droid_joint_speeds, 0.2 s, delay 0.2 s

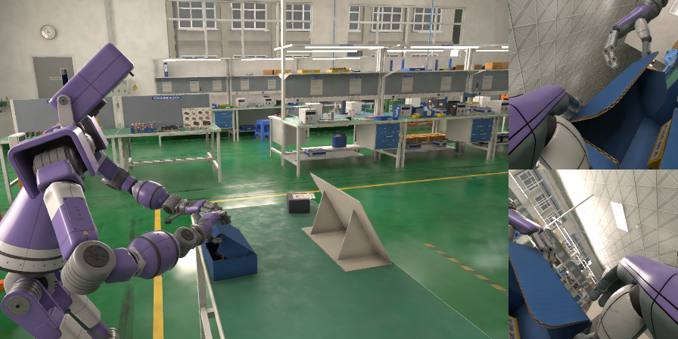R joints 37 53 -45 110 -3 4 37, 499 -99 176, 64 42 -64, 32 61 72, 47, tips 18 19 124, 20 82 125, 4 81 125, -13 82 122. L joints 41 51 -53 96 23 18 5, 517 111 128, 70 -42 -58, -23 63 -74, 80, tips 17 2 124, 21 -96 125, 4 -90 125, -13 -91 122. Torso joints 478. Base. Camera 273 -1271 691, 28 93 -24, 96 -29 -2

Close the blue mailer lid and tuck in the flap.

[1.06, 0.04, -1.21, 0.42, 0.63, -0.81, -0.18, 0.44, 0.000, -0.005, 0.000, 0.006, 0.001, 0.000, 0.000, 0.000, 0.000, 0.000, 0.000, 0.000, 0.22, 0.15, -0.22, 0.13, -0.11, -0.21, 0.06, 0.22, 0.000, 0.000, 0.000, 0.002, 0.015, 0.004, 0.000, 0.000, 0.000, 0.000, 0.000, 0.000, 0.000, 0.000, 0.000, 0.00]
